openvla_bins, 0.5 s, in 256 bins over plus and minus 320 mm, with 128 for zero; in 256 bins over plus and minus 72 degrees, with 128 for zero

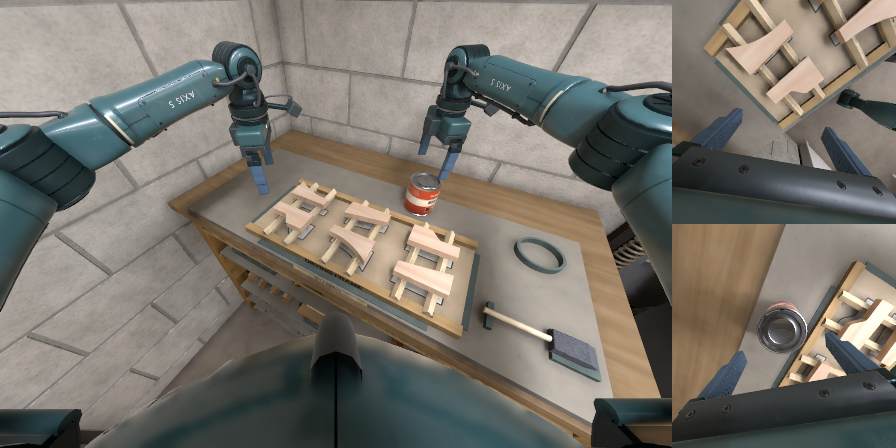R 251 -162 582, 0 69 72, 15 71 -69, 110. L -163 -119 524, 1 69 72, 11 72 -69, 110. Base. Head 0 46. Camera 484, 0 -69 -72

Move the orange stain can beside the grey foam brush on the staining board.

129 128 130 128 127 128 254 128 128 128 128 128 128 255 128 128 128 128 128
